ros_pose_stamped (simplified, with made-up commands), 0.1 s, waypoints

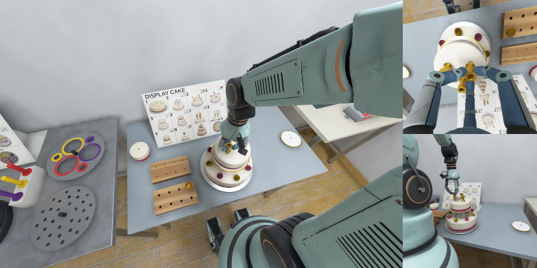R 292 12 256, -1 0 -100, 63 78 -1, 18, tips 0 -15 146, 16 9 146, -16 10 146. Base. Camera 43 191 746, 55 -15 -82, -27 -96 0
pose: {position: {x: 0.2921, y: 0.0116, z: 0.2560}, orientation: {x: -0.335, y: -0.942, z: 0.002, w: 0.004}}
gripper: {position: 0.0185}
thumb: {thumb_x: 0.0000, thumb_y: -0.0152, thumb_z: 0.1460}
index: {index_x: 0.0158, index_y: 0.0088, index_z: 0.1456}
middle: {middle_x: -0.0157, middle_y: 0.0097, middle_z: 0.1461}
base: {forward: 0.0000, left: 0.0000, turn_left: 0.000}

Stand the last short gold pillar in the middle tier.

pose: {position: {x: 0.2921, y: 0.0114, z: 0.2432}, orientation: {x: -0.335, y: -0.942, z: 0.001, w: 0.003}}
gripper: {position: 0.0039}
thumb: {thumb_x: 0.0000, thumb_y: -0.0058, thumb_z: 0.1420}
index: {index_x: 0.0043, index_y: 0.0028, index_z: 0.1400}
middle: {middle_x: -0.0028, middle_y: 0.0014, middle_z: 0.1390}
base: {forward: 0.0004, left: -0.0003, turn_left: 0.000}
